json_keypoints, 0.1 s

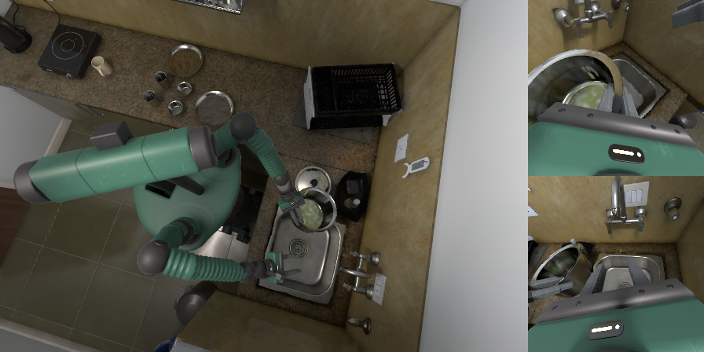R 563 -133 370, 70 31 -64, 41 -91 0, 48. L 523 40 276, 59 -51 -63, -68 -73 -5, 14. Base. Camera 396 -47 1445, -9 19 -98, 93 37 -1
{"right": {"points": [479.1, -170.2, 447.0, 549.5, -101.9, 370.0, 577.0, -163.7, 370.1]}, "left": {"points": [452.7, 101.4, 351.0, 511.7, 27.5, 275.2, 535.2, 52.6, 276.8]}, "base": [0.0, 0.0, 0.000]}

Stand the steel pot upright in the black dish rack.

{"right": {"points": [478.7, -169.6, 447.3, 549.2, -101.5, 370.3, 576.6, -163.2, 370.4]}, "left": {"points": [464.6, 144.5, 369.8, 533.1, 84.2, 291.2, 546.5, 98.9, 294.2]}, "base": [0.1, 0.0, 0.000]}
